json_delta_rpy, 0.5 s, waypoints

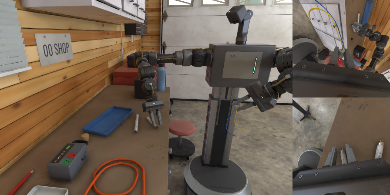R 464 -501 34, 43 26 -87, 51 -86 0, 27. L 575 -155 197, -39 -66 -64, -33 -55 77, 18. Camera 1323 -445 492, -93 -12 -34, -13 99 0

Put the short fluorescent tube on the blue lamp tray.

{"right": {"position": {"x": 0.1, "y": 0.6, "z": -17.3}, "rotation": {"roll": 0.0, "pitch": -0.1, "yaw": -0.1}}, "left": {"position": {"x": -0.4, "y": -0.2, "z": 0.3}, "rotation": {"roll": 0.0, "pitch": -0.1, "yaw": 0.0}, "grip": 0.00}}
